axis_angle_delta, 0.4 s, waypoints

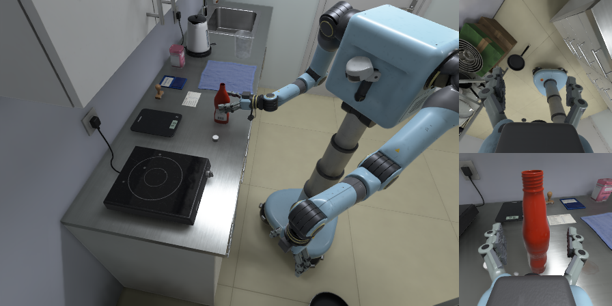R 373 -471 131, 63 -75 -20, -76 -64 0, 104. L 614 241 130, 0 0 -100, 0 -100 0, 104. Camera 948 358 916, -40 -52 -76, -82 57 5

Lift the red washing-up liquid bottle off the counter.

right position: 1.5 -1.7 -0.7
left position: 0.0 0.0 0.0
